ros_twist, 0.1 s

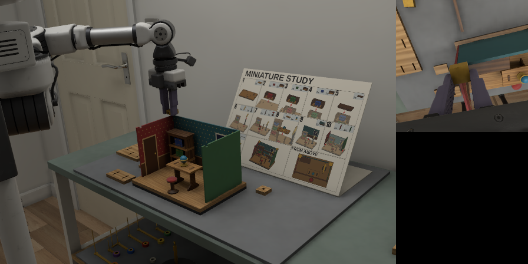R 677 55 197, 0 0 -100, 1 -100 0, 24. Base. Camera -101 -873 543, 65 68 -33, 71 -71 -7

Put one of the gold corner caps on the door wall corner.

twist: {linear: {x: 0.000, y: -0.001, z: -0.022}, angular: {x: 0.00, y: 0.00, z: 0.00}}
gripper: {position: 0.000}
cmd_vel: {linear: {x: 0.000, y: 0.000}, angular: {z: 0.00}}
